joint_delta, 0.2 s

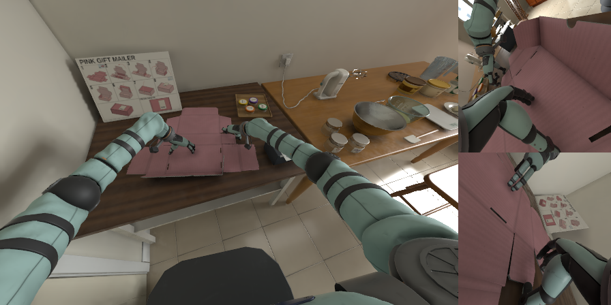R joints 59 30 -48 50 90 -33 -42, 689 -147 6, 36 1 -93, 56 80 23, 30, tips 11 9 91, 13 68 91, 5 37 63. L joints 65 25 -43 52 96 -81 -40, 610 99 24, 11 19 -97, -6 98 19, 81, tips 13 11 103, 18 -89 104, 3 -89 106. Torso joints 215. Base. Head -11 43. Camera 151 -17 581, 60 -14 -79, -19 -98 3

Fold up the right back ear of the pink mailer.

R475509543538550514422499t504501500i500500500m500500499 L507486485468489492499500t500500500i500500500m504499501 T499 B500500500 E501500
